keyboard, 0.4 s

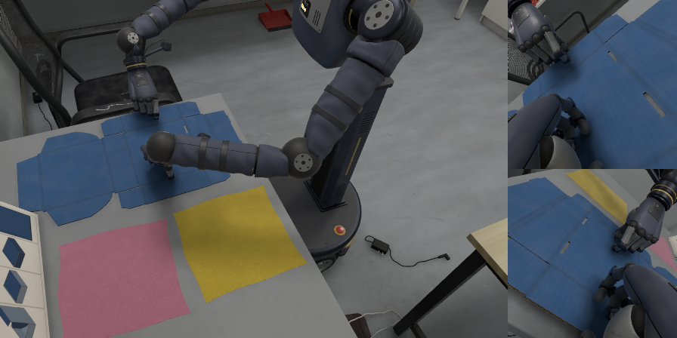R -265 823 885, 4 100 -9, 39 -10 -92, 22, tips 17 21 106, 17 73 108, 6 43 74, -10 40 66, -21 39 60. L -196 834 685, 0 100 1, 39 1 -92, 22, tips 17 -21 106, 17 -72 108, 6 -44 74, -10 -40 66, -21 -39 59. Base. Camera 1633, 4 77 64, 100 -6 0

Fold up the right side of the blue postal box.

R> r2 s1 x2 thumb 0 -5 2 L> z3 thumb 0 0 1 index 0 -1 0 B 0 0 0.1
